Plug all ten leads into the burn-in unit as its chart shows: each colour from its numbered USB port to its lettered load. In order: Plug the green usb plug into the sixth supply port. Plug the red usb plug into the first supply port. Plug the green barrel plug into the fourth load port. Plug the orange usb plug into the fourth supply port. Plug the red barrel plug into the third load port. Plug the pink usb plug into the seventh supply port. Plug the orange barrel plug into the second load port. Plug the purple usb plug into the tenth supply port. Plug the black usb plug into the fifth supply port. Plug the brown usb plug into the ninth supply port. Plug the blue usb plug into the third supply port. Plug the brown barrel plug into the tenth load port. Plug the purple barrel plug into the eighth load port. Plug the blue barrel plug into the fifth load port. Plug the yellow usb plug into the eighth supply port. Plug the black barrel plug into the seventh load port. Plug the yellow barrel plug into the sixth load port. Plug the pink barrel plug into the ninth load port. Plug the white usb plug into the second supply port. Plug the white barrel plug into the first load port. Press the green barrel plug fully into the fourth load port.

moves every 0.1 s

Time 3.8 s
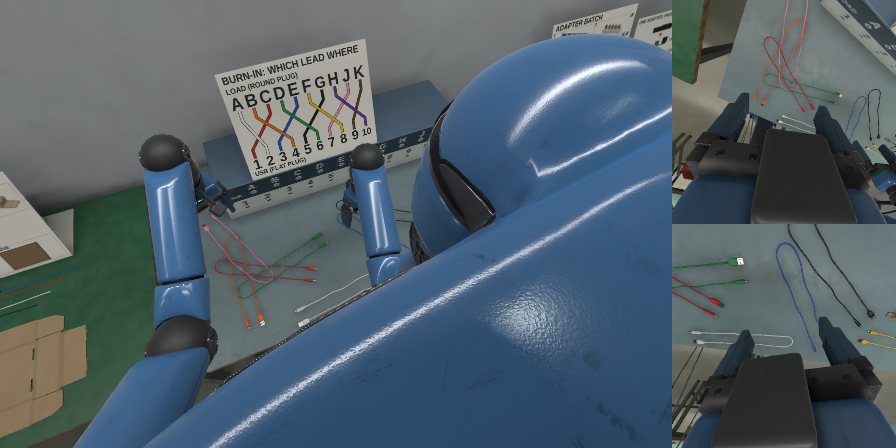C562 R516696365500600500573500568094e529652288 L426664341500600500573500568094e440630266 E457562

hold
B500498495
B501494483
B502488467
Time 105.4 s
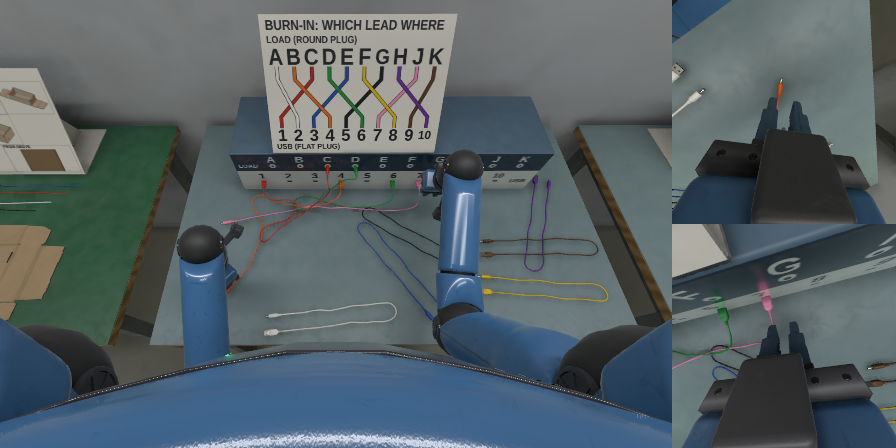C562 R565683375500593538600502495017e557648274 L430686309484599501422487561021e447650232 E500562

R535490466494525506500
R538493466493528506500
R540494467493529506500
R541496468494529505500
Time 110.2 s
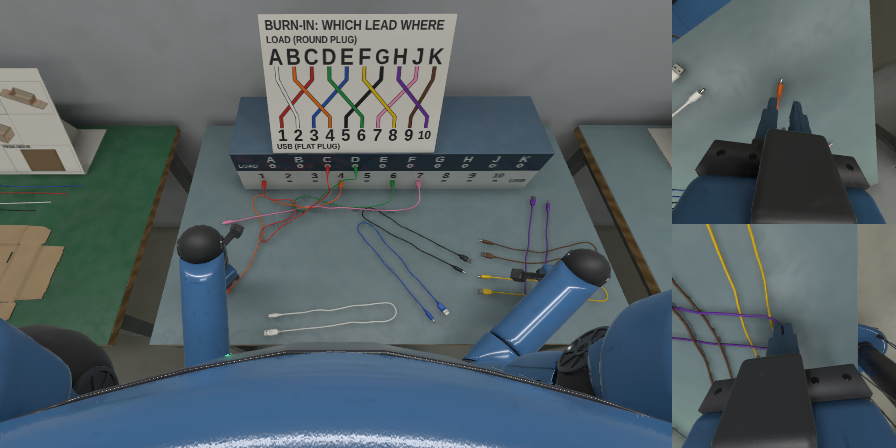C562 R628699302518598499492500400002e557652251 L430686309484599501422487561021e447650232 E500562

hold
R500500500
R500500500500500500520
hold
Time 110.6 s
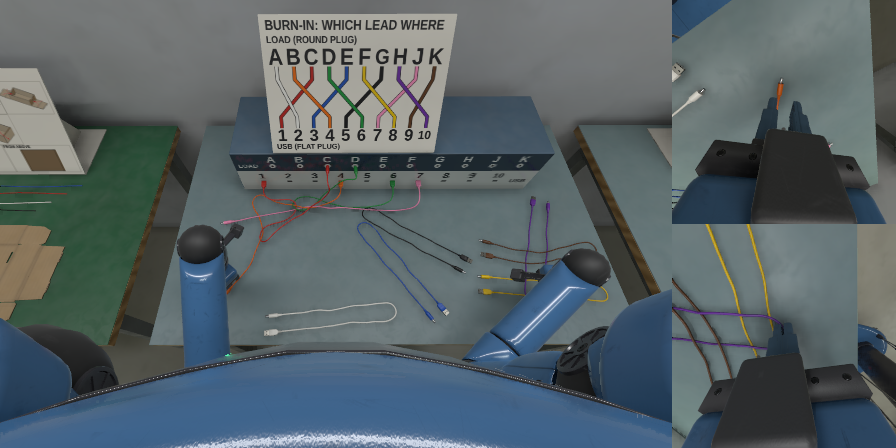C562 R628699302518598499492500400002e557652251 L430686309484599501422487561021e447650232 E500562

hold
hold
hold
hold
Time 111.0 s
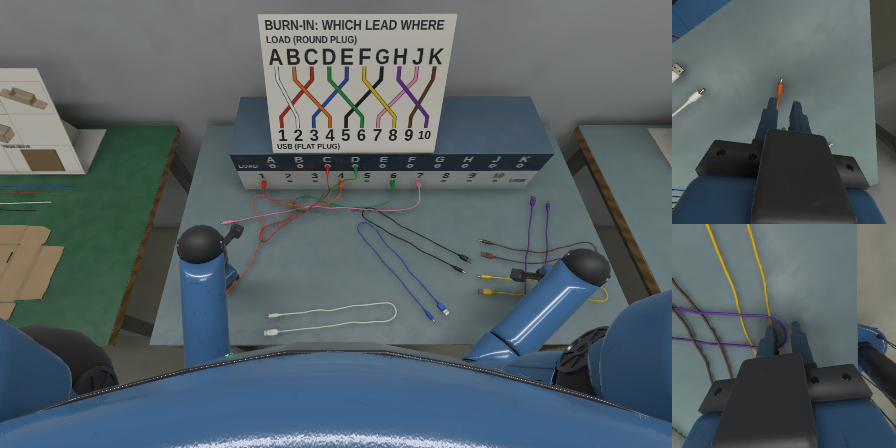C562 R628699302518598499492500400022e557652251 L430686309484599501422487561021e447650232 E500562

R500498500500500500504
R497489502
R493480506500499500500
R485476515500494500500
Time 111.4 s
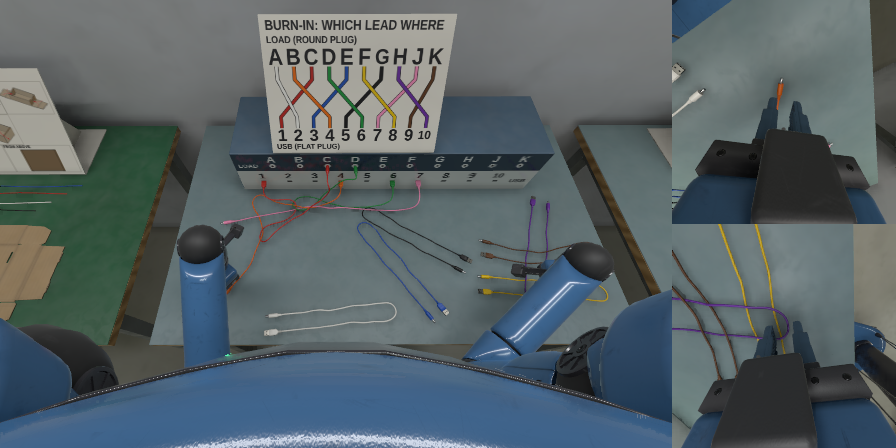C562 R625693304518598499494500400026e558652252 L430686309484599501422487561021e447650232 E500562

R477476523501488501500
R470479529502481500500
R466484533503475500500
R464488535503473499500
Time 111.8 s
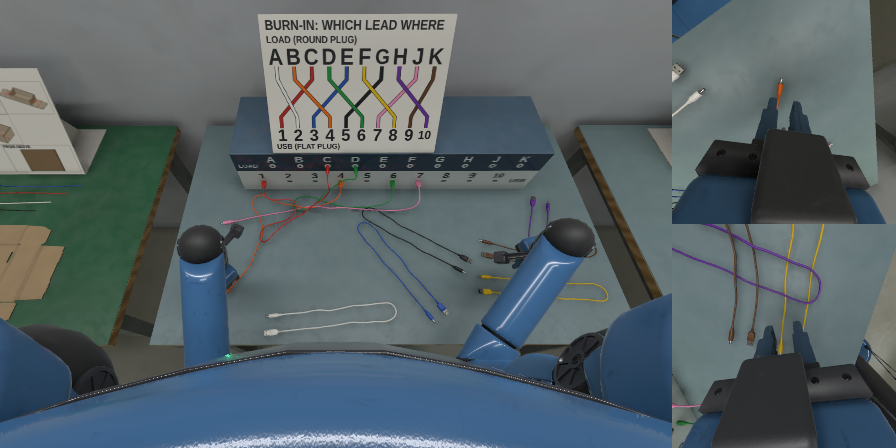C562 R614685316517598506520503402026e557652252 L430686309484599501422487561021e447650232 E500562

R464491535504473498500
R463493536504472498500
R463494536504472497500
R463496537504473496500
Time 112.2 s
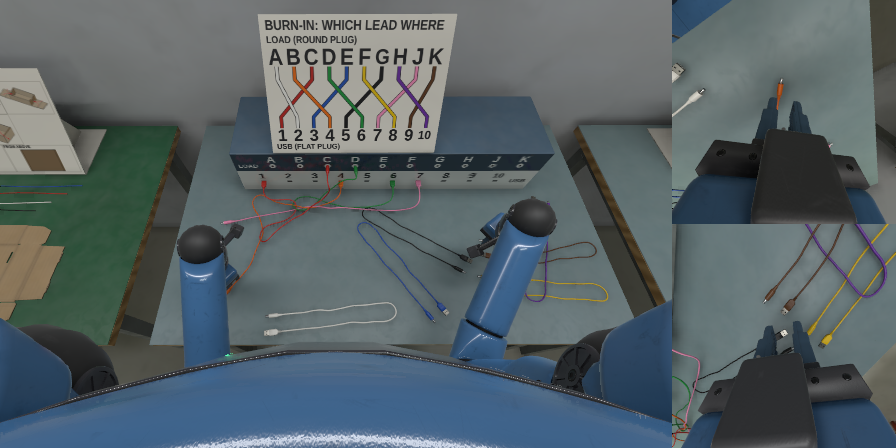C562 R596681333516597520562506422026e556652253 L430686309484599501422487561021e447650232 E500562

R464497537504473495500
R465498535504474495500
R467499532504476495500
R471500529503480495500
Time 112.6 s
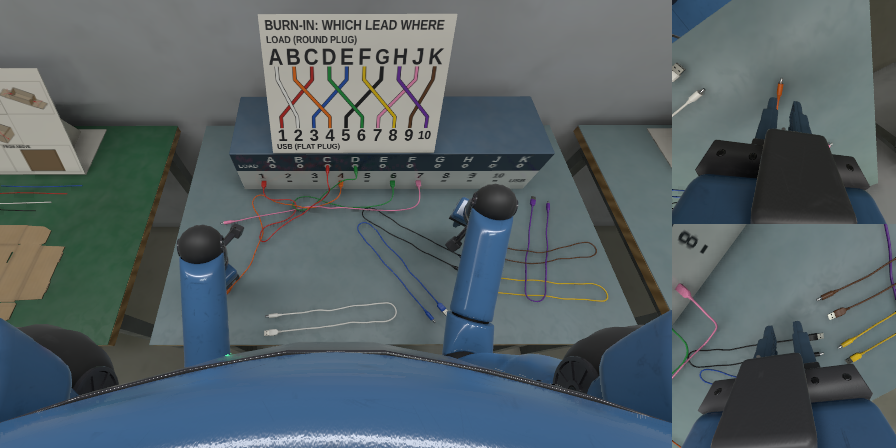C562 R581681348515594531587503450026e555651256 L430686309484599501422487561021e447650232 E500562

R475500525503485495500
R481501519502491497500
R486501514501496499500
R492500509
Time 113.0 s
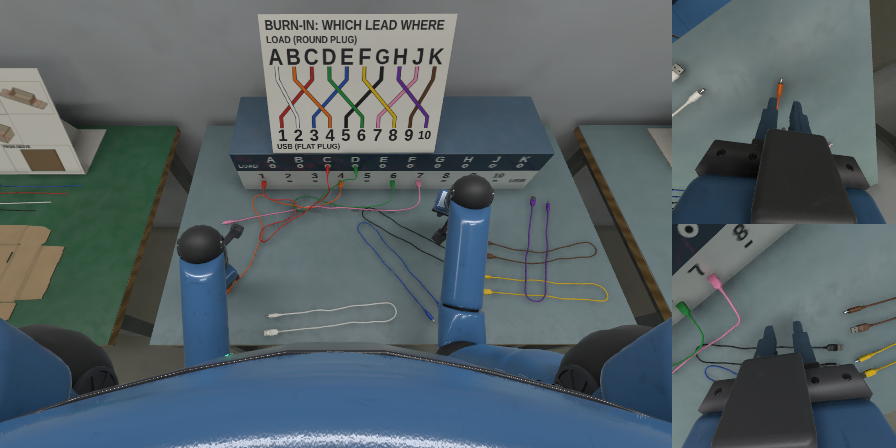C562 R573681355515593534592500461026e555651260 L430686309484599501422487561021e447650232 E500562

R497500503500499500500
hold
hold
hold
R500499499
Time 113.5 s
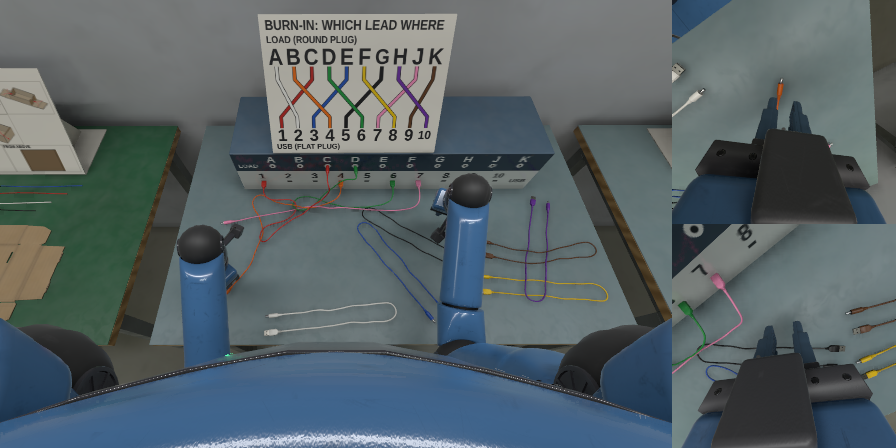C562 R572681356515593534592500461026e555651261 L430686309484599501422487561021e447650232 E500562

R501499499
hold
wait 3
L499500500 B500499500
L498500500
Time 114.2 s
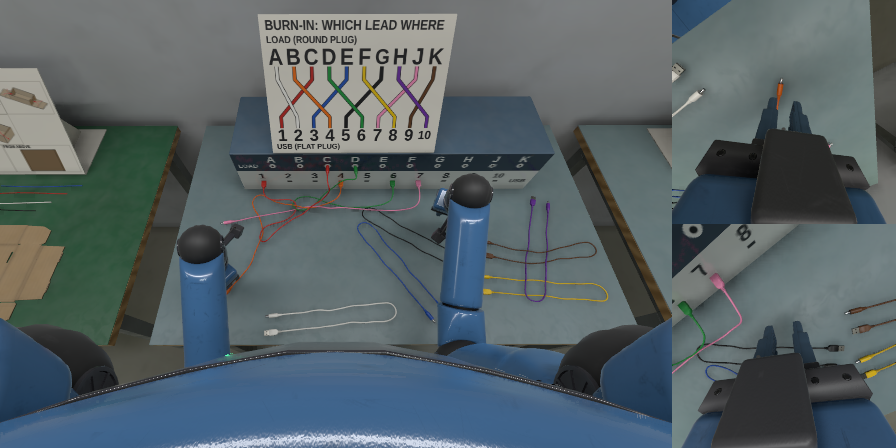C562 R573681356515593534592500461026e555651260 L430686309484599501422487561021e448650232 E500562

L497499500 B500497500
L496499500 B500496500
L496500499 B500495500
L496500500 B500495500
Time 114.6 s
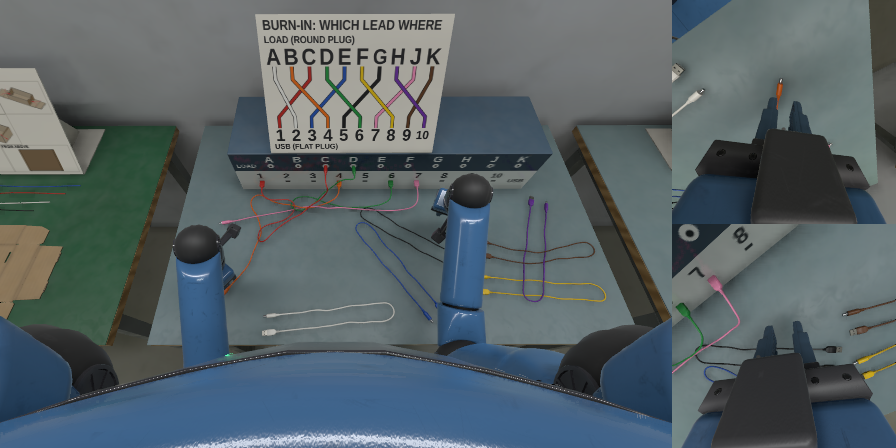C562 R573681356515593534592500461026e555651260 L428686309484599501422487561021e448650232 E500562

L494500500 B500494500
L493499500 B500494500
L492499500 B500493500
L492500500 B500492500
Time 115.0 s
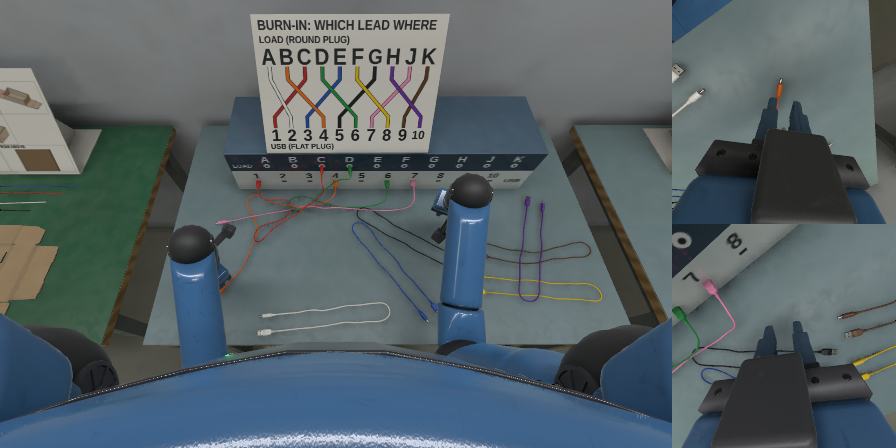C562 R573681356515593534592500461026e555651260 L426686309484599501422487561021e449651233 E500562

L491500500 B500491500
L491499500 B500490500
L490499500 B500489500
L489500500 B500489500
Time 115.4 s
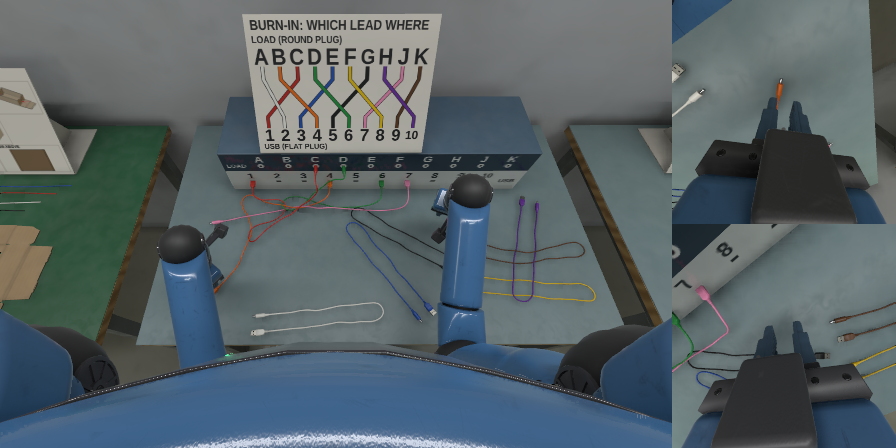C562 R573681356515593534592500461026e555651260 L421686309484599501422487561021e449651234 E500562

L488500500 B500488500
L487500500 B500487500
L487500500 B500487500
L487500500 B500487500
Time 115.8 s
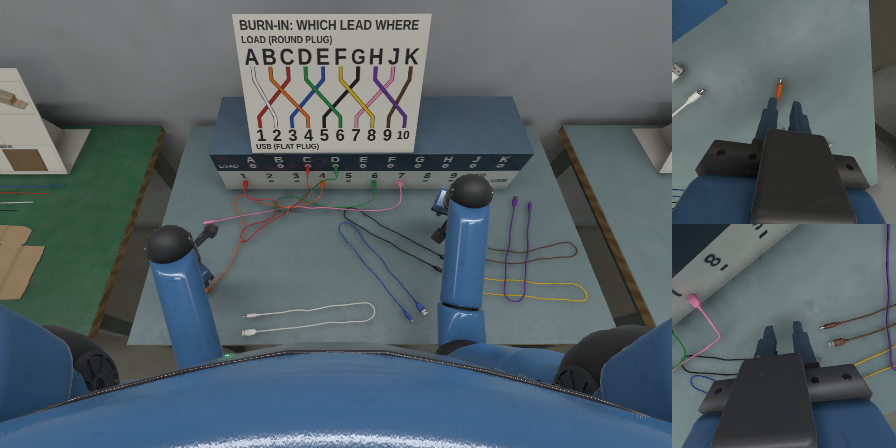C562 R573681356515593534592500461026e555651260 L415686309484599501422487561021e450651236 E500562

L486500500 B500486500
L485499500 B500485500
L485499499 B500485500
L485500499 B500485500
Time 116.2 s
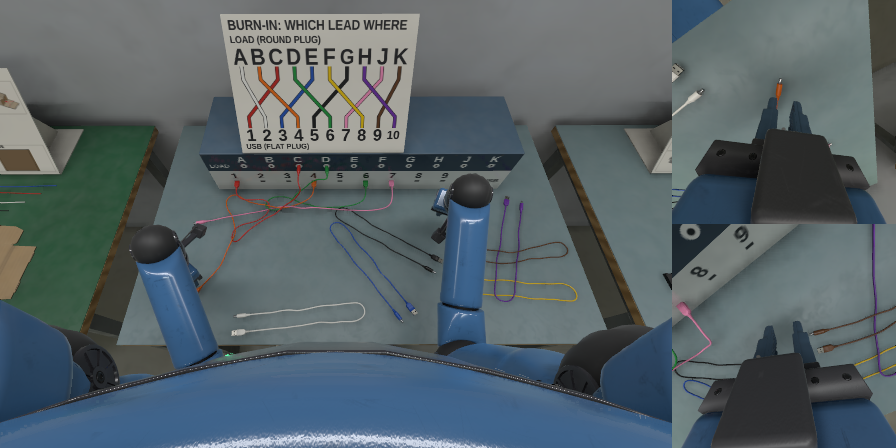C562 R573681356515593534592500461026e556651260 L409686309484599501422487561021e451651239 E500562

L485500500 B500484500
L484500500 B500484500
L484499500 B500484500
L483499500 B500483500
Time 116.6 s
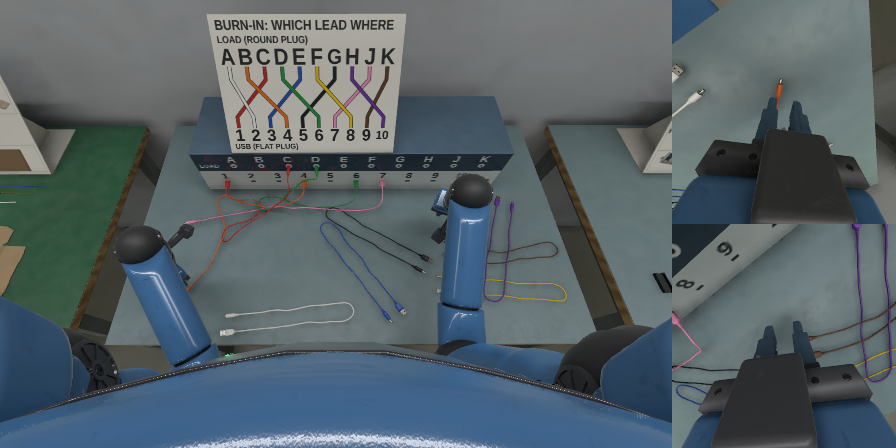C562 R573681356515593534592500461026e555651260 L402686309484599501422487561021e449652242 E500562

L483500500 B500483500
L483500500 B500483501
L483500500 B500483500
L483499500 B500483500
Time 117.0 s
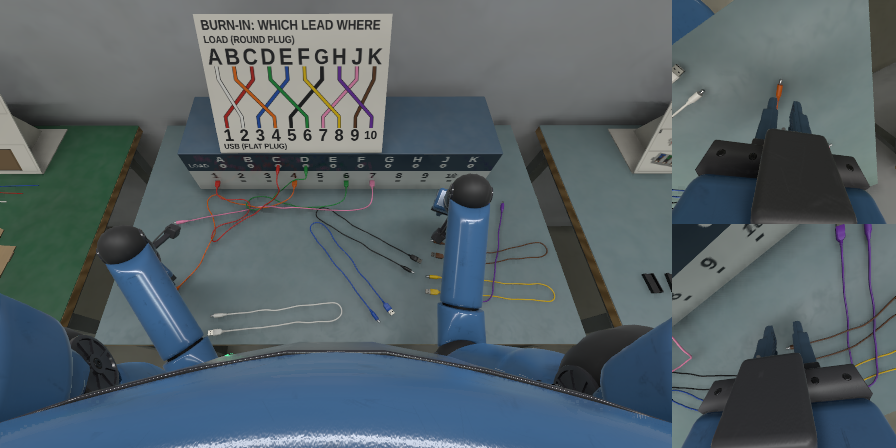C562 R573681356515593534592500461026e555651260 L394686309484599501422487561021e447652246 E500562

L483499500 B500483500
L483500499 B500482500
L483500500 B500483500
L483499500 B500483500
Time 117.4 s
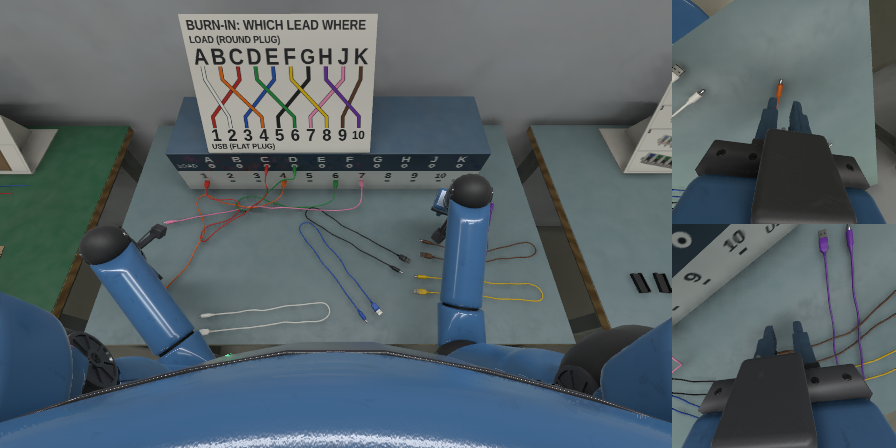C562 R573681356515593534592500461026e555651260 L386686309484599501422487561021e444652249 E500562

L483500500 B500483500
L484500500 B500483500
L484499500 B500484500
L484499500 B500484500
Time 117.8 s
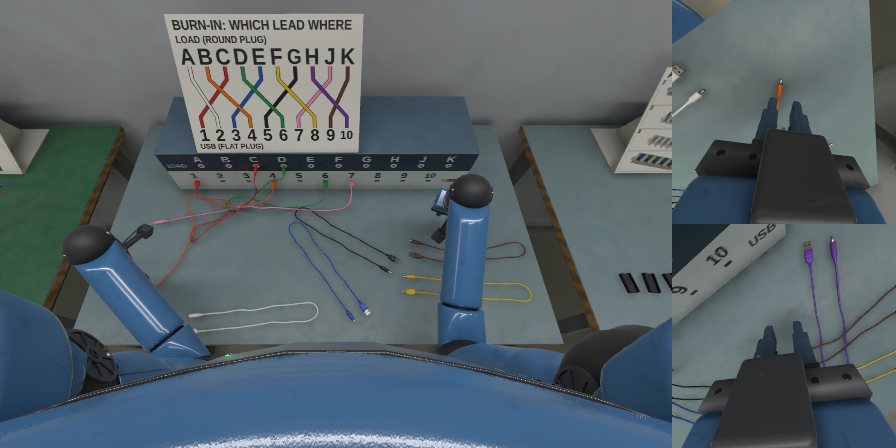C562 R573681356515593534592500461026e556651260 L380686309484599501422487561021e442652253 E500562

L484500499 B500485500
L484500500 B501485500
L485500500 B501485500
L486500500 B500485501
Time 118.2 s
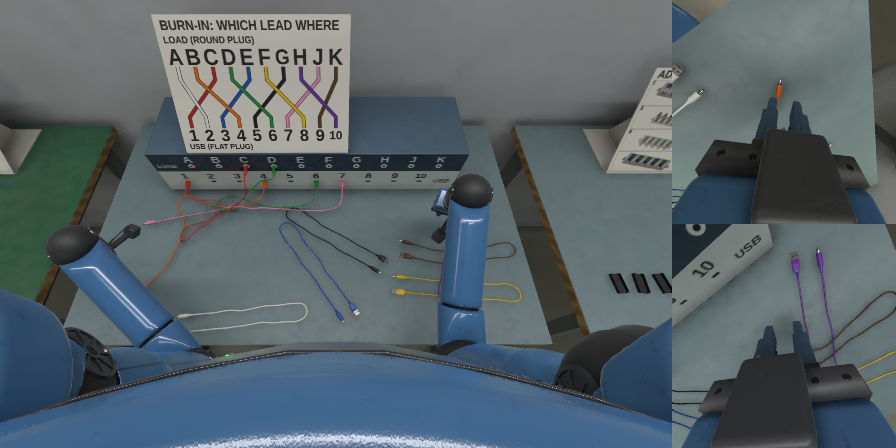C562 R573681356515593534592500461026e555651260 L372686309484599501422487561021e437651256 E500562

L486499500 B499486500
L487499499 B500487500
L487499499 B500487500
L487500500 B500487500
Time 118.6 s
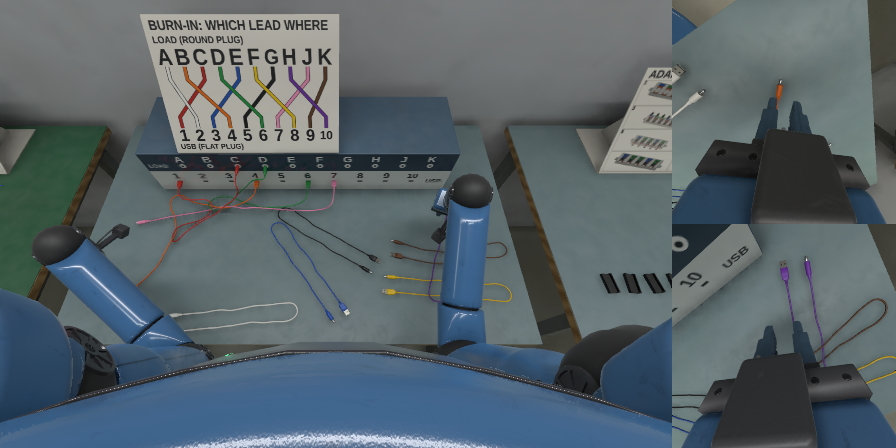C562 R573681356515593534592500461026e556651261 L367686309484599501422487561021e434650258 E500562

L488500501 B500488500
L489499500 B500489500
L490500499 B500490500
L491500500 B500491500
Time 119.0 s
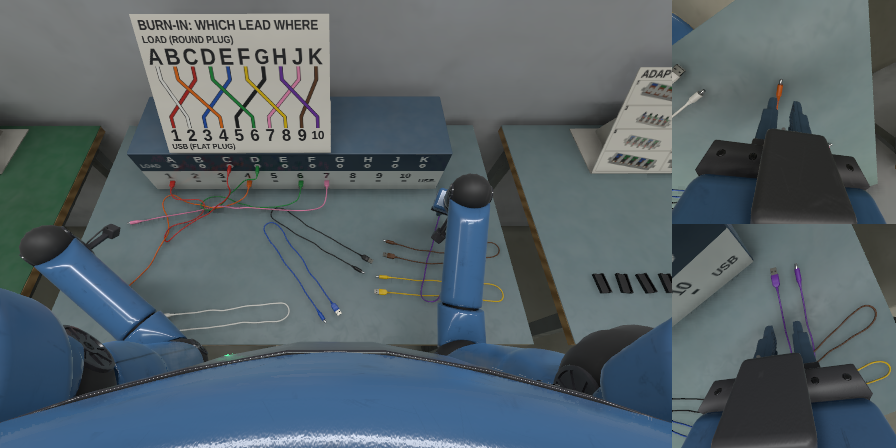C562 R573681356515593534592500461026e555651260 L361686309484599501422487561021e430650260 E500562

L491500500 B500491500
L491500500 B500492500
L493500500 B500493500
L494500500 B500493500
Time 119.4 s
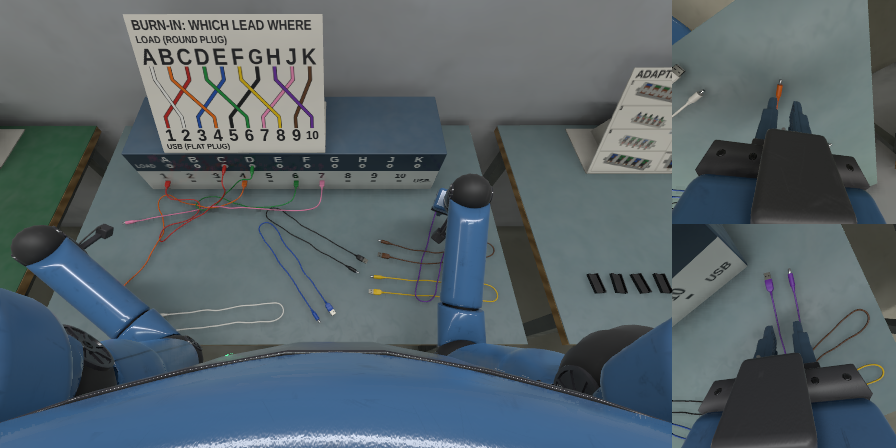C562 R573681356515593534592500461026e555651260 L358686309484599501422487561021e428649261 E500562

L494500500 B500494500
L495499500 B500495500
L496499500 B500496500
L497500500 B500497500
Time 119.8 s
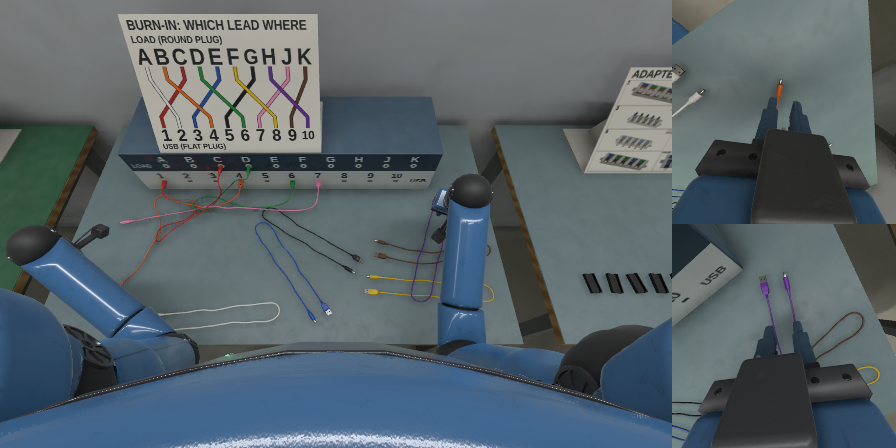C562 R573681356515593534592500461026e555651260 L355686309484599501422487561021e427649262 E500562

L498500500 B500498500
hold
L499500499
hold
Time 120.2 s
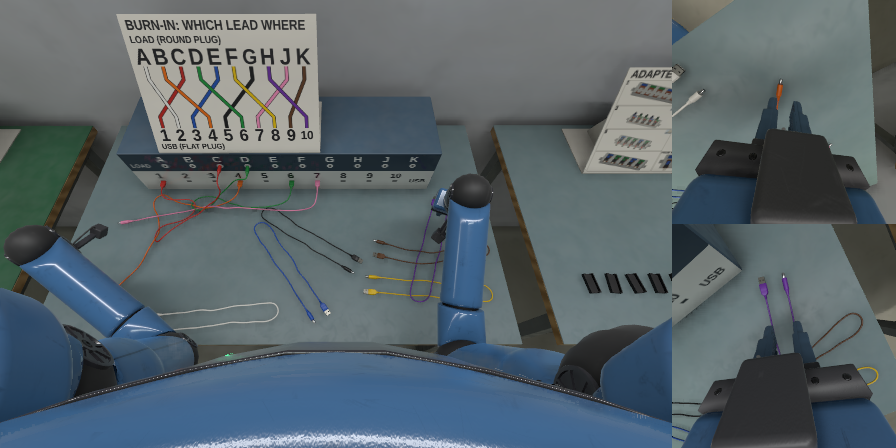C562 R573681356515593534592500461026e555651260 L355686309484599501422487561021e426649262 E500562

hold
hold
L501507500496499500500
L501514499492499499500
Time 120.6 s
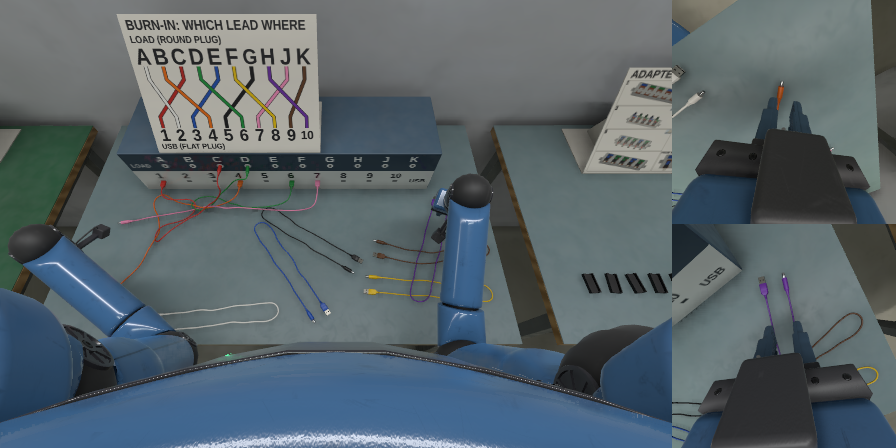C562 R573681356515593534592500461026e555651260 L355688309484599497421490560021e426648263 E500562

L500517499489498498500
L500517500488498499500
L501516500492499499500
L501514499496499500500
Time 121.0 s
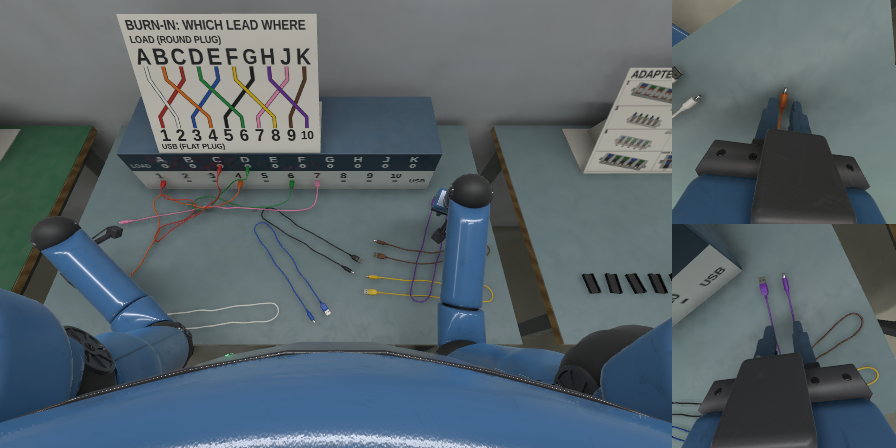C562 R573681356515593534592500461026e555651260 L355696308487598483420500559021e424647266 E500562

L501511499
L500509500500500500500
L500507500
L500506500
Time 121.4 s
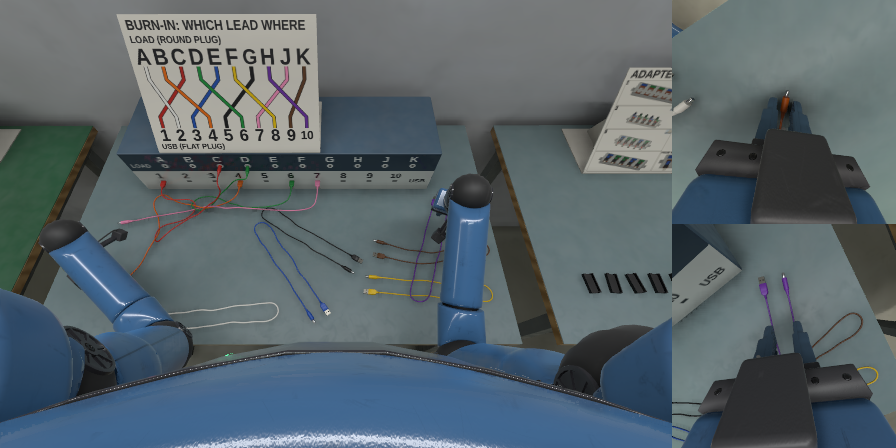C562 R573681356515593534592500461026e555651260 L355699308487597482419500559021e423647267 E500562

hold
hold
L500501500500500500479
hold
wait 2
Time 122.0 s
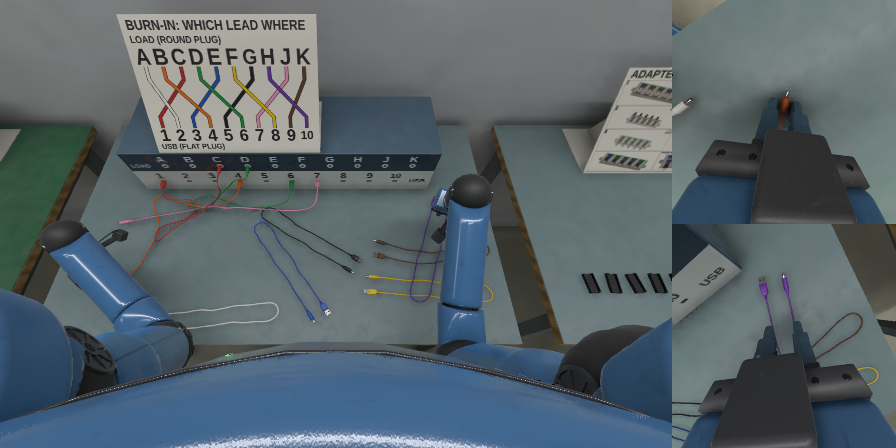C562 R573681356515593534592500461026e555651260 L355700308487597482419500559020e423647267 E500562

hold
hold
hold
hold
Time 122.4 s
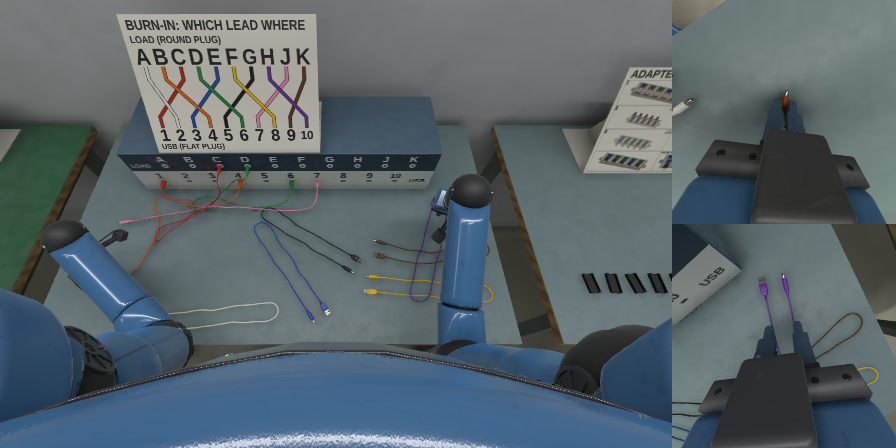C562 R573681356515593534592500461026e555651260 L355700308487597482419500559009e423647267 E500562

hold
hold
R500499509 L502490502
R500499519 L504479506500502500500
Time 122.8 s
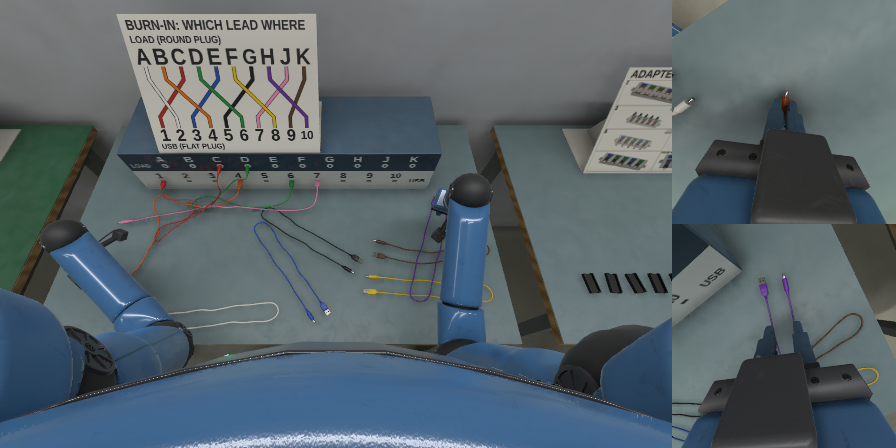C562 R573681356515593534592500461026e555651262 L355699308487597482419500559009e424647267 E500562

R501502527 L510472512500508498500
R501508531 L516470517501515497500
R501511529 L518473520502522497500
R501511525 L517478520502527497500
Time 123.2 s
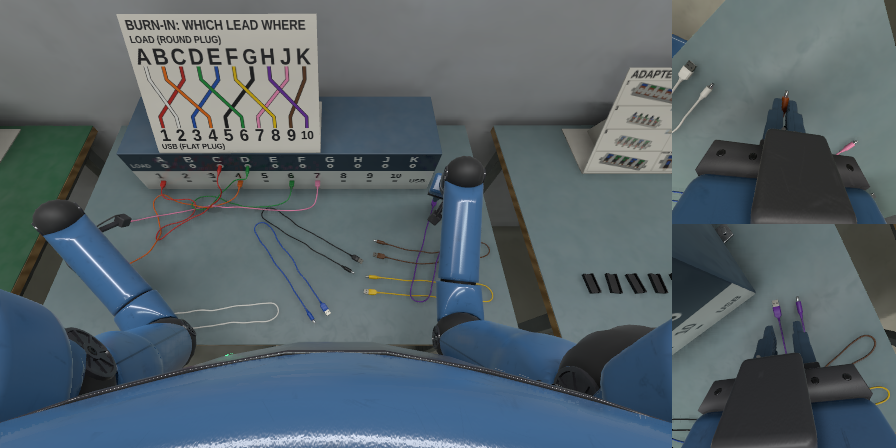C562 R573684370515593534592500461026e556648273 L361686315486598487434501575009e425647268 E500562

R500511518 L517482520503528497500
R500511511 L517484520504529498500
R500507505 L518485521504529499500
L518486522503529500500
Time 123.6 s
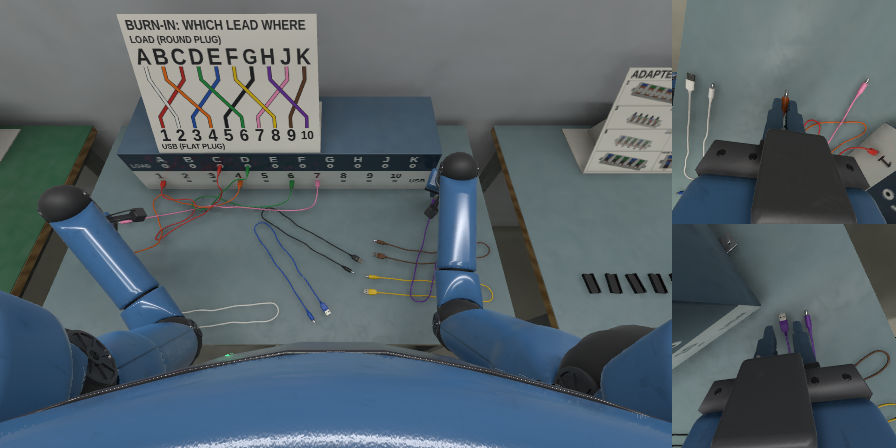C562 R573688375515593534592500461026e557647277 L368679323485599497468498595009e427647269 E500562

L518487523503529500500
L519488524503529500500
L518489524502529500500
L518489524501529500500
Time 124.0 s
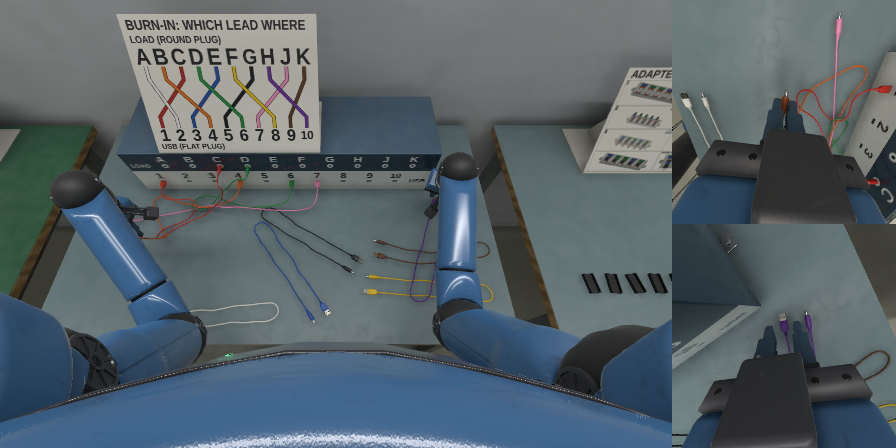C562 R573688376515593534592500461026e556647277 L377673335486599508517494598009e429647271 E500562

L518490525501529501500
L518492525501529501500
L518493526501529501500
L518493526501529501500
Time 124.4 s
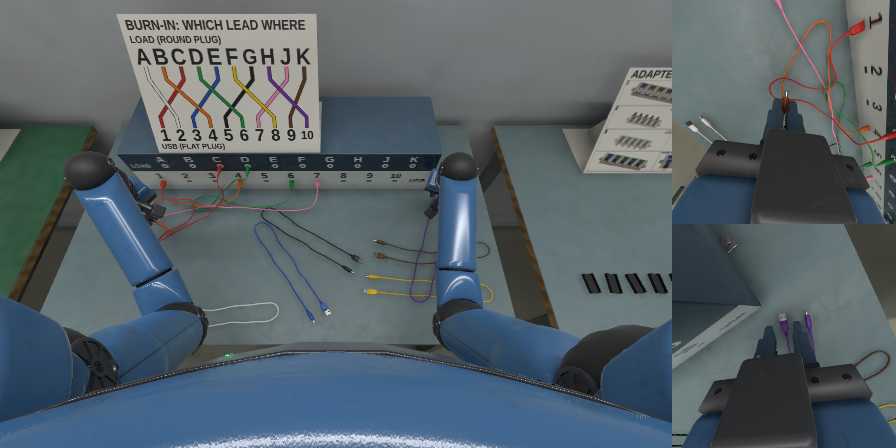C562 R573688376515593534592500461026e557647277 L385669346490598515558494581009e429646276 E500562

L518494526500529501500
L517496527499530501500
L517497528500530501500
L516498528500529501500
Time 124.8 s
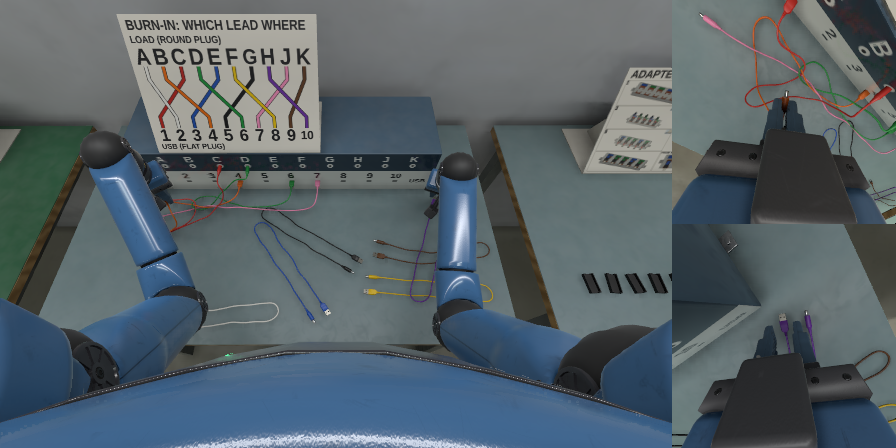C562 R573688376515593534592500461026e557647277 L393668358495598518588496547009e428643283 E500562

L515500529501529502500
L514502530502528503500
L512505529503522503500
L510508529503515502500
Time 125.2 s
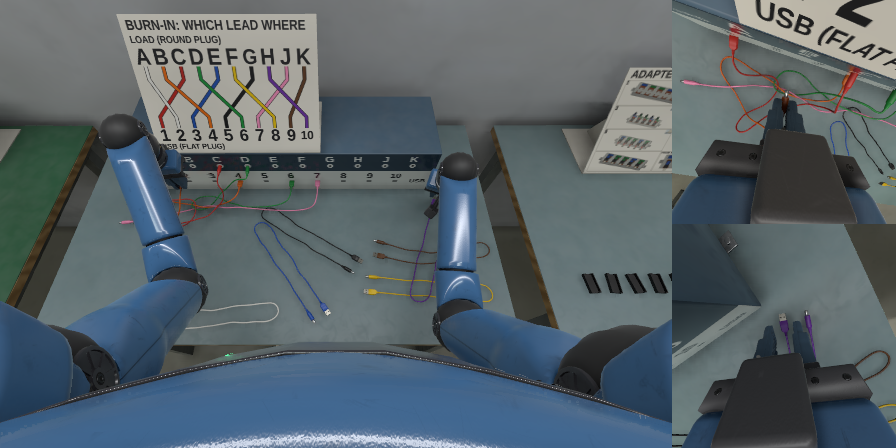C562 R573688376515593534592500461026e557647277 L399669372499598521600499508009e428639290 E500562

L506509525502508501500
L503508518501503501500
L501505509
hold
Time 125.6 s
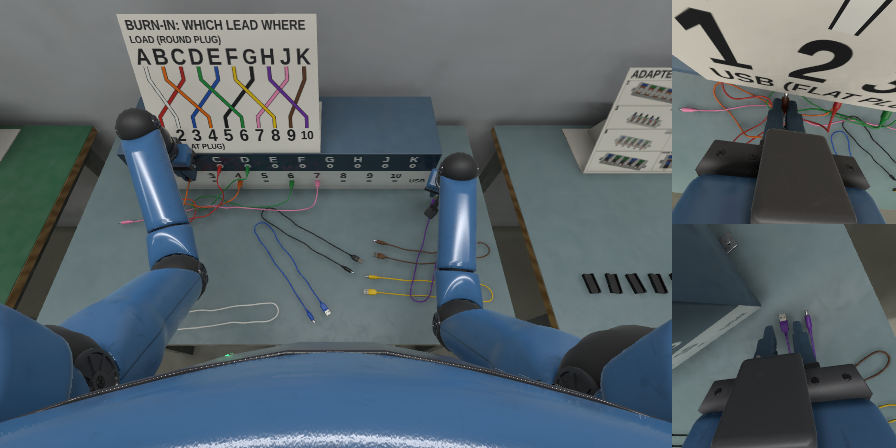C562 R573688376515593534592500461026e557647277 L401672380500598522600500500009e428637294 E500562

hold
hold
L499500500
L498500502
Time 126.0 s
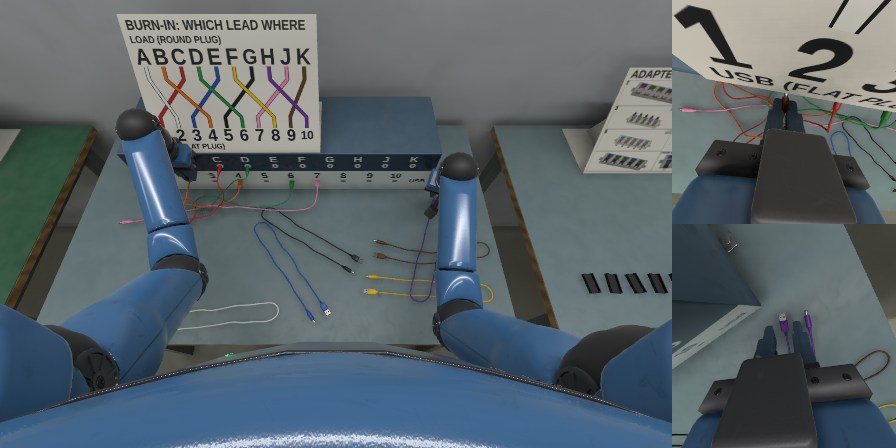C562 R573688376515593534592500461026e557647277 L401672380500597522600500501009e428637295 E500562

L498499504
L498499504
L499499504
L500499504
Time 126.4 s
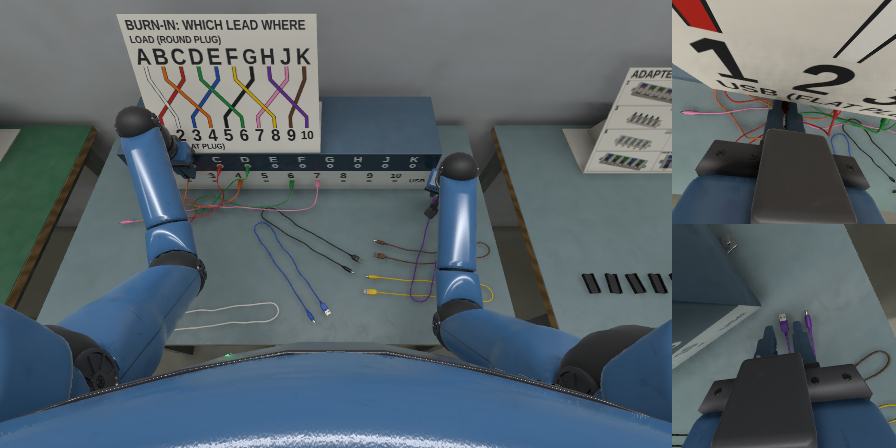C562 R573688376515593534592500461026e557647277 L400672382500598522600500501009e427636296 E500562

L501500505
L500500506
L500500506
L499500507
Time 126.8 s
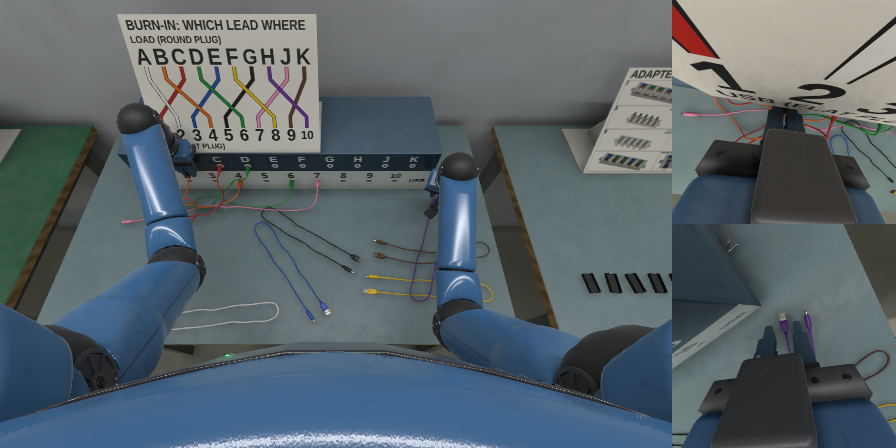C562 R573688376515593534592500461026e556647277 L400672383500598522600500501009e427635298 E500562

L499500508
L499500509
L499500509502500500500
L500500505
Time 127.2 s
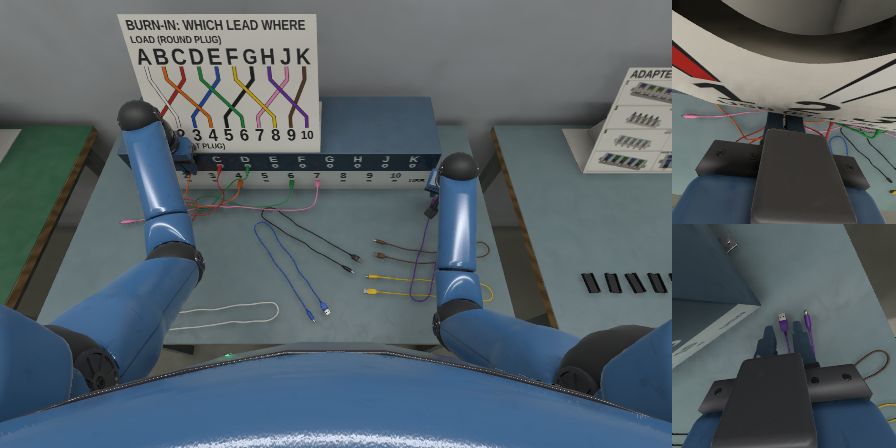C562 R573688376515593534592500461026e556647278 L400672385500598521600500500009e427633300 E500562

L499500502
L499499500
L500499497
L500499497
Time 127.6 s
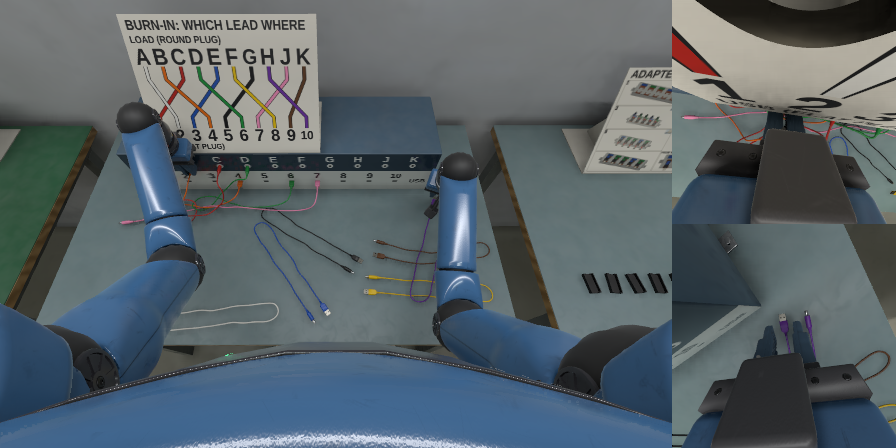C562 R573688376515593534592500461026e557647277 L400672384500597522600500500009e427634298 E500562

L500499497
hold
hold
R500501499
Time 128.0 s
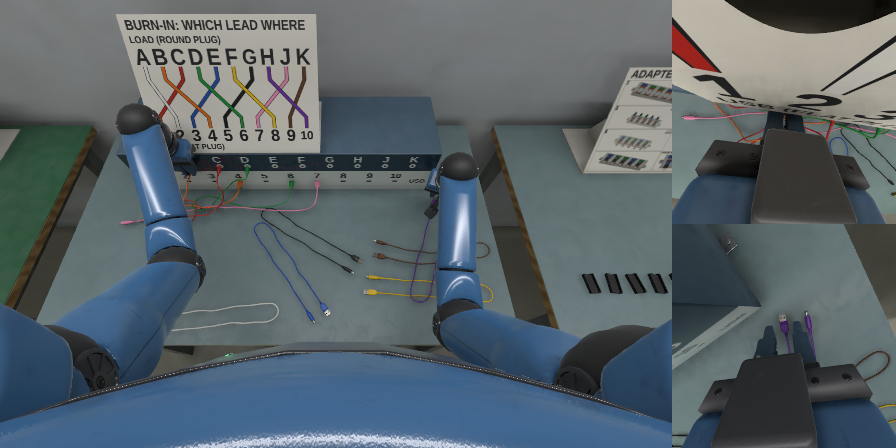C562 R573688375515593534592500461026e557647277 L400672384500597523600500500009e427635297 E500562

R499508498501499500500
R498515497501498500500
R498518497500498500500
R498516498
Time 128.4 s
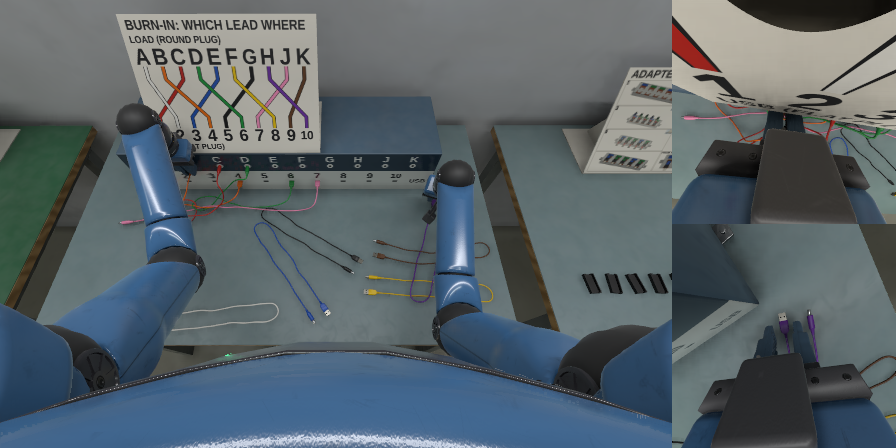C562 R573693375514593535593500463026e556648275 L400672384500597523600500500009e427635297 E500562

R499512498
R500509499
R500507499
R500504499
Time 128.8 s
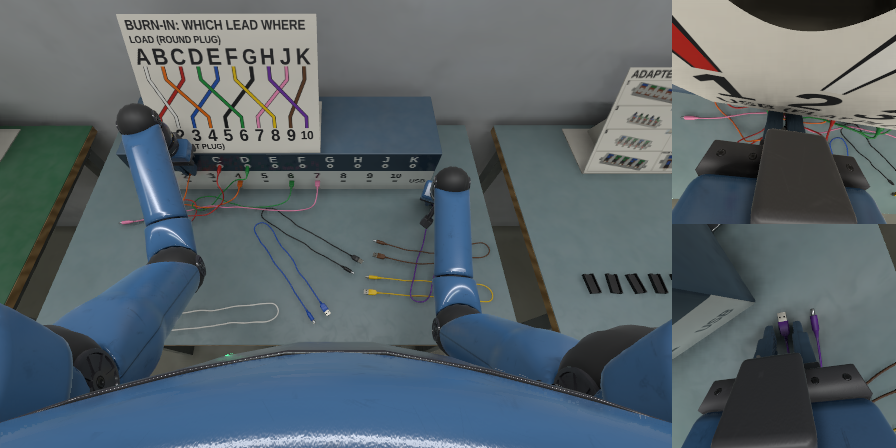C562 R572699375514593535593500463026e556648274 L400672384500597523600500500009e427635297 E500562

hold
R500501499
R500501499500499500474 L500499497499500500515
L500499497499500500512
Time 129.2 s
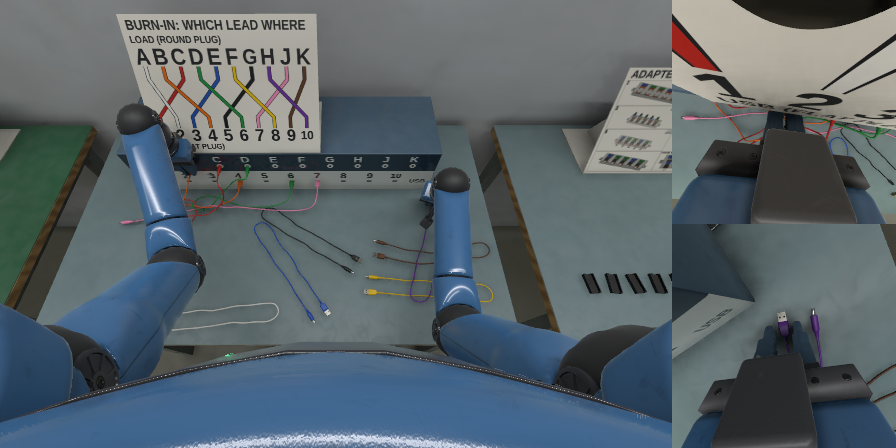C562 R572699375514593535593500464026e556648274 L400672384500597523600500500009e427635297 E500562

hold
hold
hold
hold
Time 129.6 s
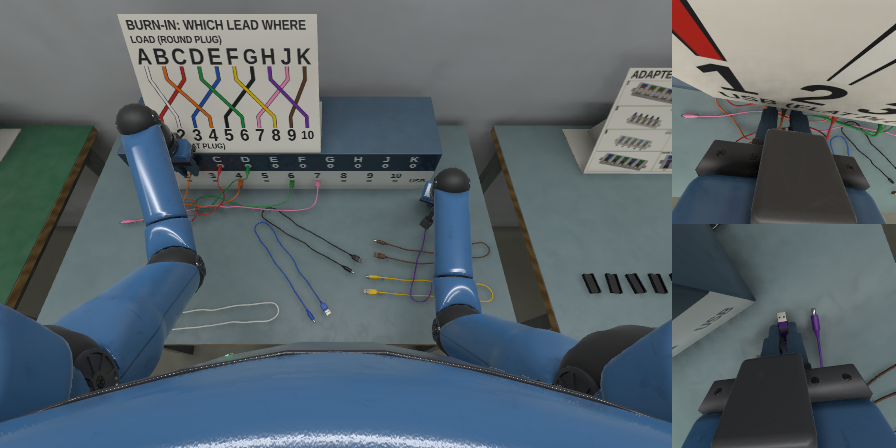C562 R572699375514593535593500464013e556648275 L400672384500597523600500500021e427635298 E500562

L500500500
hold
hold
R496491498 L502492491500500500505
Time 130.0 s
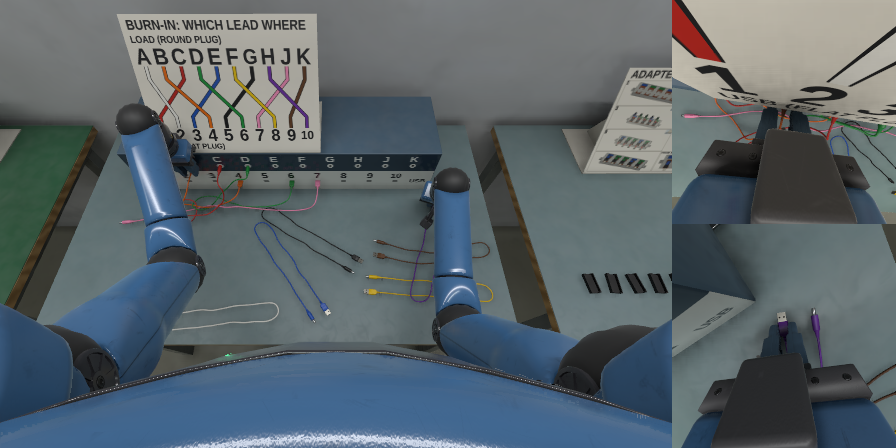C562 R572699375514593535593500464013e556648275 L400672383500597523600500500021e427635297 E500562

R489481497500499500500 L506485482
R477475496500493500500 L513481474501503501500
R466476495500487500500 L520480469502508502500
R459480496500483501500 L528483467504515504500
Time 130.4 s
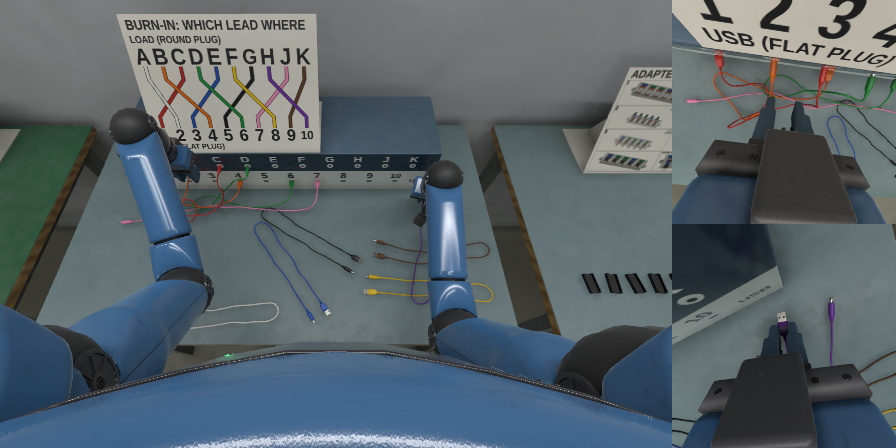C562 R563690373510593537597500474013e554648273 L405665373500597525600502495026e430640290 E500562

R457486498500482501500 L535486467506521505500
R461493504500483500500 L541490469506525506500
R468500509500487500500 L544493472506526506500
R479505513500492500500 L546496474505527506500
